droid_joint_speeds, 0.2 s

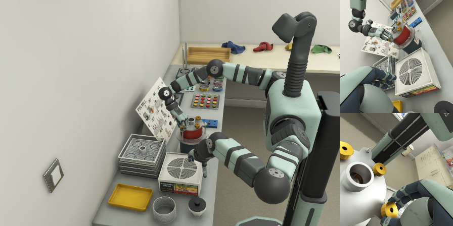R joints 105 9 12 52 -37 -86 -116, 523 -162 214, 0 0 -100, -87 49 0, 18, tips 13 22 104, 20 54 105, 5 51 105, -8 36 47. L joints 134 73 54 133 49 -13 -85, 387 201 294, 0 0 -100, -50 87 0, 81, tips 13 11 103, 18 -89 104, 3 -90 105, -11 -90 102. Torso joints 817. Base. Camera 290 1048 1118, 20 -81 -55, -98 -20 -5

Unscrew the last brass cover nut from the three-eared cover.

[-0.23, -0.52, -0.37, -0.61, -0.64, -0.84, -1.08, 0.96, 0.000, 0.000, 0.000, 0.000, 0.000, 0.000, 0.000, 0.000, 0.000, 0.000, 0.000, 0.000, 0.00, -0.01, 0.00, 0.00, 0.00, 0.00, 0.01, 0.00, 0.000, 0.000, 0.000, 0.000, 0.000, 0.000, 0.000, 0.000, 0.000, 0.000, 0.000, 0.000, -0.002, 0.000, 0.000, 0.00]
